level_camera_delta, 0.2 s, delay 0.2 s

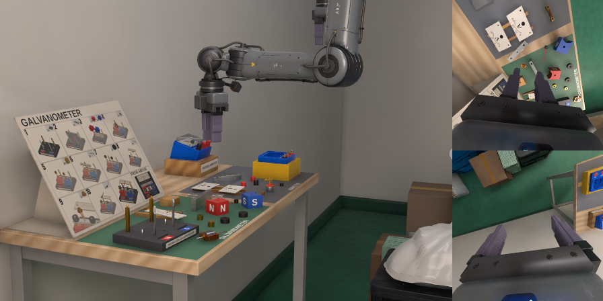R 362 25 2382, 0 100 0, -50 0 -87, 94. L -37 275 1709, 0 100 0, 52 0 -86, 32. Base. Camera 452, 0 18 98, 100 -1 0

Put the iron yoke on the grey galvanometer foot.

R500500500 L477568437499441501500
